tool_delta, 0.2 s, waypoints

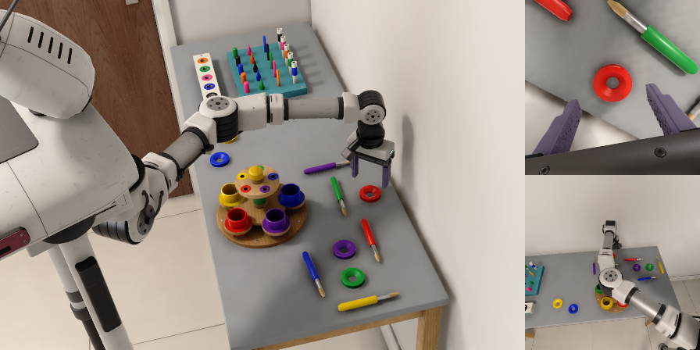R 158 1269 1368, 0 100 -1, -84 0 54, 76. Base. Camera 1334, -6 67 74, 100 10 0

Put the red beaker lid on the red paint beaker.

R499500513500499500500 B500500500
